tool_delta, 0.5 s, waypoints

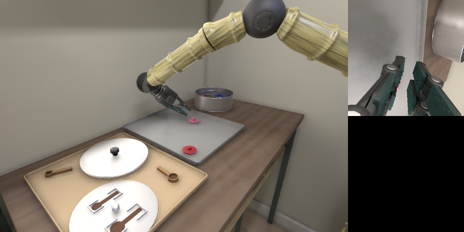R 45 352 892, 71 65 28, 61 -76 22, 16. Base. Camera 408, -1 40 92, 100 1 0

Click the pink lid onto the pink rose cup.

R485519499539492516509 B500500500
